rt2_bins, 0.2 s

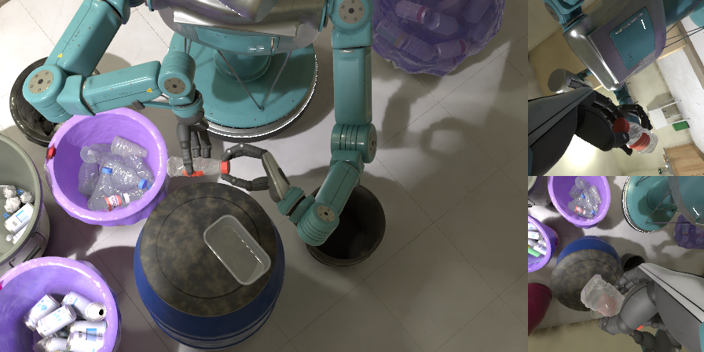R 557 -46 837, 87 17 -47, -50 24 -83, 52, tips 14 14 124, 21 81 125, 4 80 126. L 556 24 848, 0 -98 -19, 95 6 -30, 22, tips 15 -29 124, 24 -66 126, 7 -65 125. Camera 1076 81 2366, -32 1 -95, -11 99 5

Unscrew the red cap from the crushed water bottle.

0 128 128 128 128 128 128 111 128 127 128 128 130 128 128 129 128 128 128 128 128 128 128 236 128 128 128 128 128 128 128 128 128
